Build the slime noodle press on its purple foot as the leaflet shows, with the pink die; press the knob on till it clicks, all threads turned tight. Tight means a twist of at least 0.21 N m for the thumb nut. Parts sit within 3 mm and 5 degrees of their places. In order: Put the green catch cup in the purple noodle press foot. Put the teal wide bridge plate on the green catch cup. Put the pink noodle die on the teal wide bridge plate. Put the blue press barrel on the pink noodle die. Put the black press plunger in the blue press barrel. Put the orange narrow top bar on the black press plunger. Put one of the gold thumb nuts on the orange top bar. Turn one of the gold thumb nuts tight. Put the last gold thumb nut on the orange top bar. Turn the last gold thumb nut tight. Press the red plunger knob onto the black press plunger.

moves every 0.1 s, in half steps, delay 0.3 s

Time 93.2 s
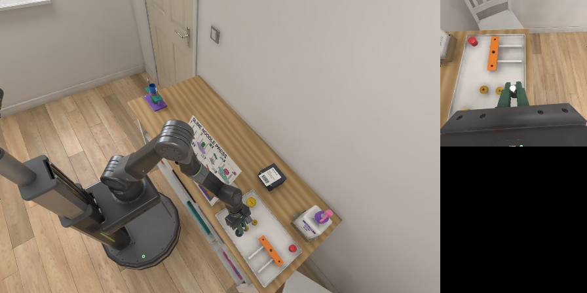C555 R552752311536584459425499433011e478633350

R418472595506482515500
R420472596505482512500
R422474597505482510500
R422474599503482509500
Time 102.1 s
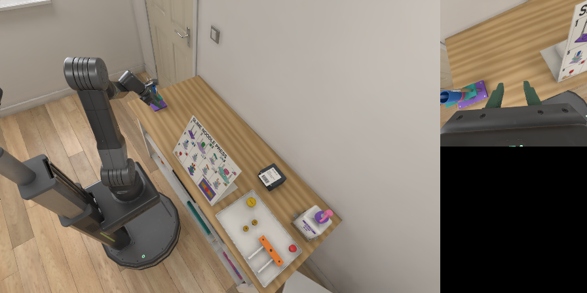C555 R442725471548585520528507404045e408614392

R579498381494524500503
R576500382494526500500
R576500382492526499500
R577500380490526499500
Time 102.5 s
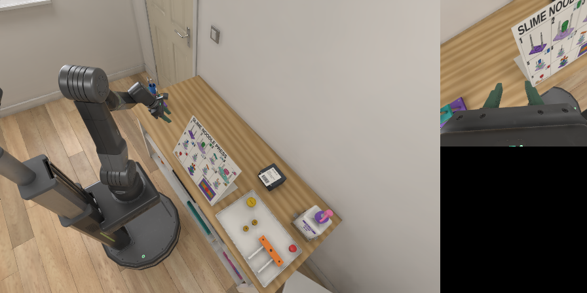C555 R457725448550586511513505401051e412611380

R577502380489526501504
R578504383489528501500
R578504383489528501500
R578506383489528501500
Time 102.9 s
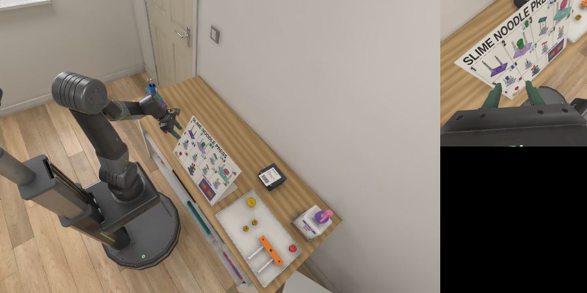C555 R474725422550586496494499400055e413609369

R578510383491528501500
R580512385491526501500
R583514388491526501500
R586518391493526502500
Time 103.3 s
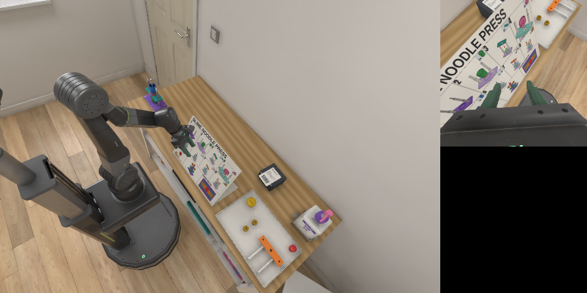C555 R490726396546587480474492404055e415609367

R586522391495524503500
R587524394497524503500
R589526396499522502500
R592528400500522500500
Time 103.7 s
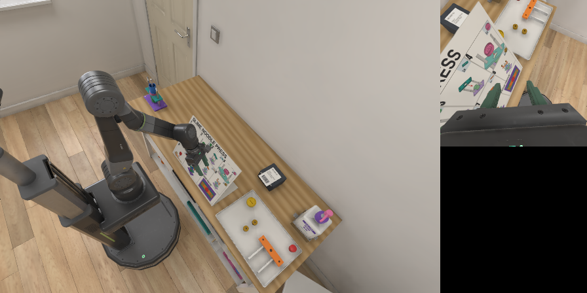C555 R508730372538587469456487411055e426611371

R593530402500520500500
R595532403499518497500
R597532403497518495500
R597534408501516496500
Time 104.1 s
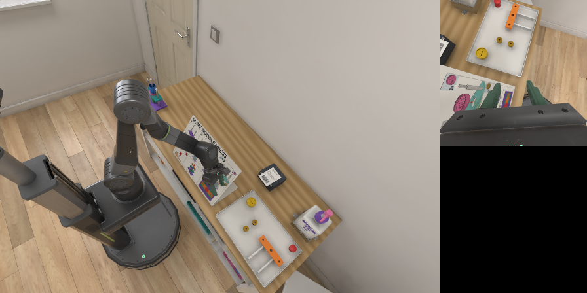C555 R526736349531588463442487420055e446615370

R598538412509516499500
R599540417516514503500
R598542418523514507500
R597544422532512512500
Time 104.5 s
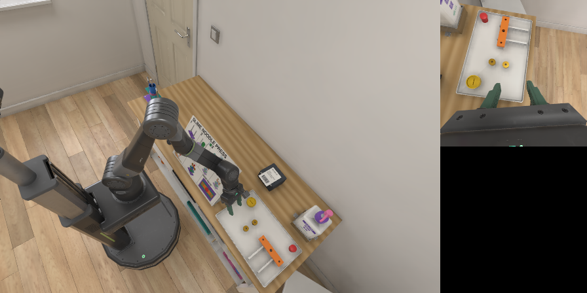C555 R547744329527588461432489428055e467625364

R595544428537512516500
R586538436534512518500
R579534439529510516500
R571532443523510514500
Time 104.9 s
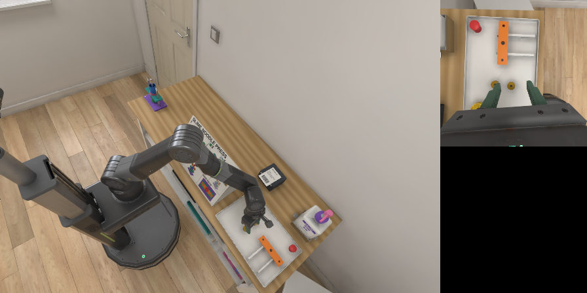C555 R571755309514597481424498435055e491646348

R563534449514510509500
R557536453509508505500
R540540467505506504500
R521548482
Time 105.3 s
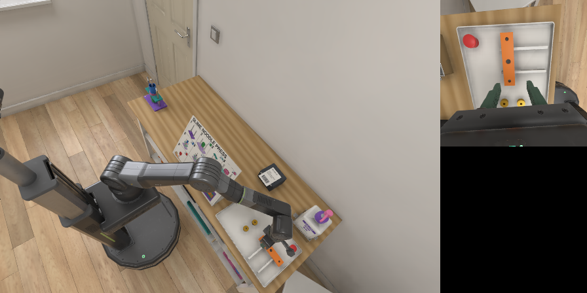C555 R585762298502600497420500440055e504667338

R507532492
hold
hold
R497498501
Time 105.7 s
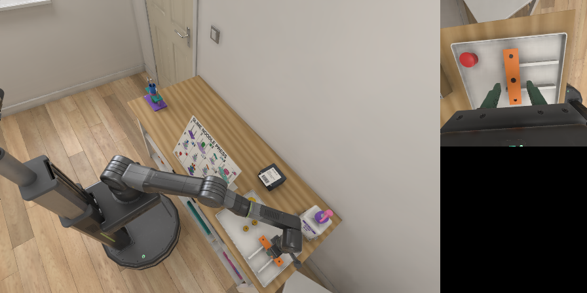C555 R593772292499600501418500443055e512691333

hold
hold
hold
R495496503
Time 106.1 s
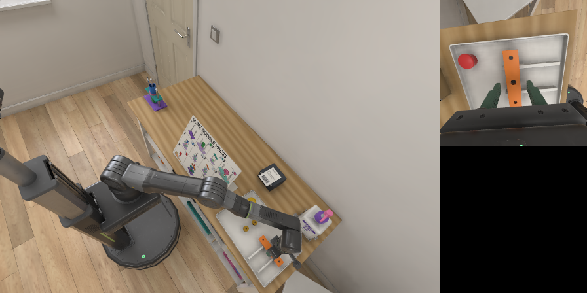C555 R593773292500600500418500443055e512692332

hold
hold
R497498501
hold
R497502501
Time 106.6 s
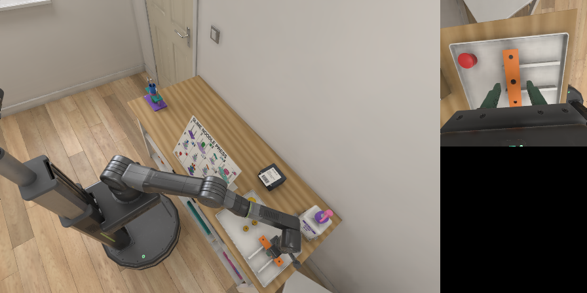C555 R593773292500600500418500443055e512691332

R497518503
R497532503
R497534501
R498526499
R498512499
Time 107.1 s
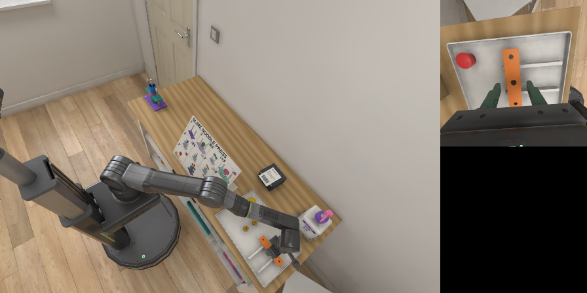C555 R593777293500600500418500443055e512693333

hold
R496498501498500499468
hold
R497496501
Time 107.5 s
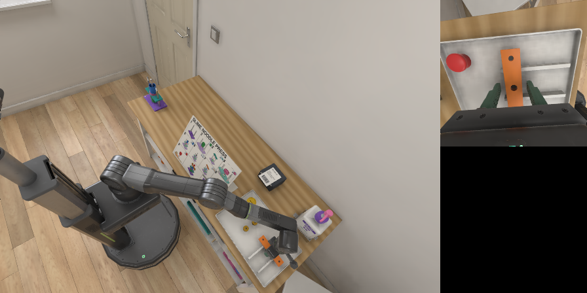C555 R593781292500600500418500443055e513696332

hold
hold
hold
hold
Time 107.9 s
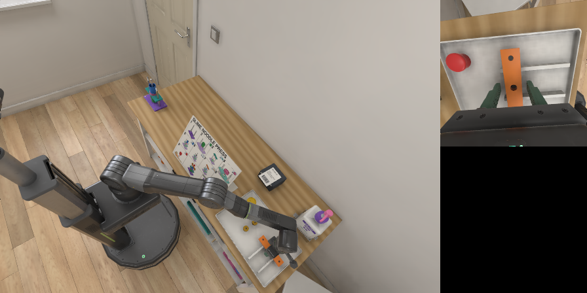C555 R593781292500600499418500443034e513695333

R497482501
R497460501
R496446501
R496446501
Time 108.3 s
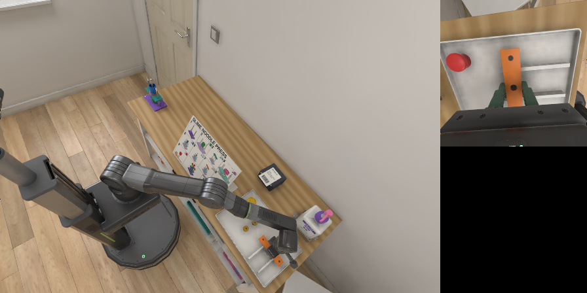C555 R593780293500600500418500443033e513695333

R497462501
R497484501
hold
hold
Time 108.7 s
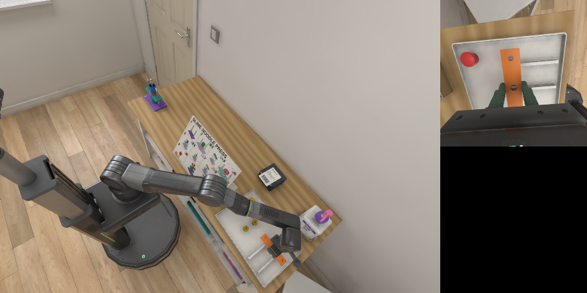C555 R593770293500600499418500443033e512690333

R476488509
R450478519
R427462537
R414452552501500498500
R412440564497500491500
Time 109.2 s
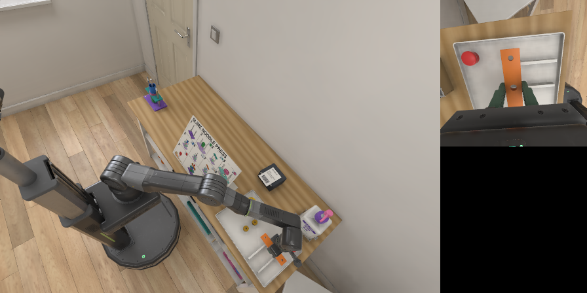C555 R591769293500600500418500443033e511685334

R413436573494500481500
R420432579492500472500
R424430578492500466500
R426428579492500461500
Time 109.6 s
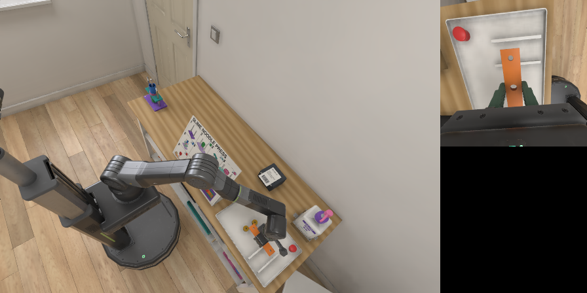C555 R572757306506600498418504443033e493649343

R427428581494498460500
R427428583497498463500
R425430583500498468500
R421434586503498478500
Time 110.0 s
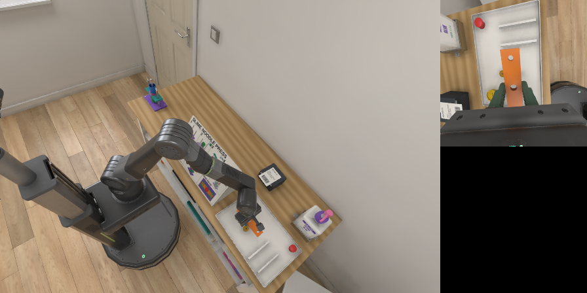C555 R558744321529595492421519442033e474630352

R420440590506498487500
R420444592509496497500
R418448595510496501500
R415454599512496502500
